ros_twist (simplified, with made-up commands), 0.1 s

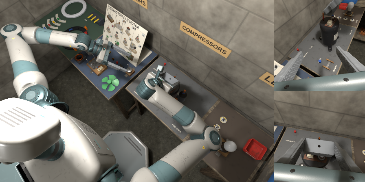R 598 -12 292, 72 2 -69, 4 -100 0, 83. L 510 249 287, 46 -64 -61, -81 -58 0, 100. Base. Camera 236 -220 1068, 22 34 -91, 70 -70 -10

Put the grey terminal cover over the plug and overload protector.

right_twist: {linear: {x: 0.002, y: 0.005, z: -0.004}, angular: {x: -0.01, y: 0.02, z: -0.08}}
right_gripper: {position: 0.073}
left_twist: {linear: {x: 0.000, y: 0.000, z: 0.000}, angular: {x: 0.00, y: 0.00, z: 0.00}}
left_gripper: {position: 0.100}
cmd_vel: {linear: {x: 0.000, y: 0.000}, angular: {z: 0.00}}
